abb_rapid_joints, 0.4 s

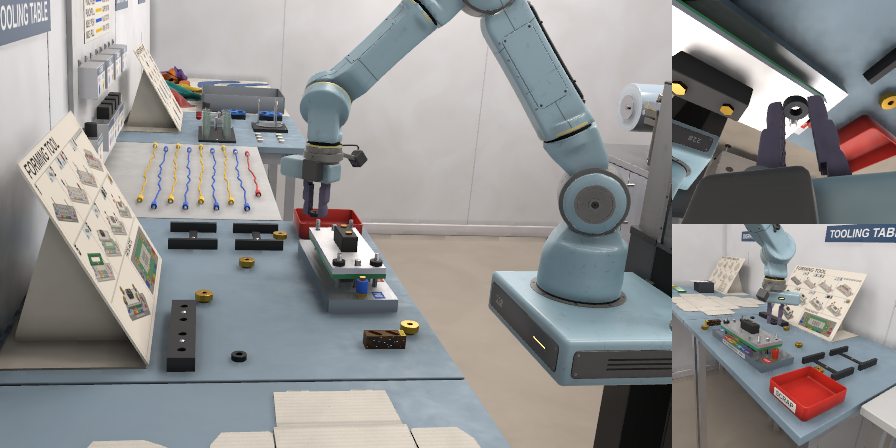R joints 23 28 14 109 -22 51 -67, 521 -101 112, 0 1 -100, 76 -65 -1, 19. Torso joints 510. Base. Camera 748 1255 480, -18 -94 -27, -98 17 7
MoveAbsJ [23.1,28.2,13.8,109.1,-21.7,50.8,-67.4], vmax, fine, tool0;
g_MoveTo 19.1;
Set_torso [510.4];
Set_base [0.0,0.0,0.0];

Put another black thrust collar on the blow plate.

MoveAbsJ [26.9,28.4,13.3,111.0,-21.2,48.4,-70.6], vmax, fine, tool0;
g_MoveTo 0.0;
Set_base [0.0,-0.2,0.0];
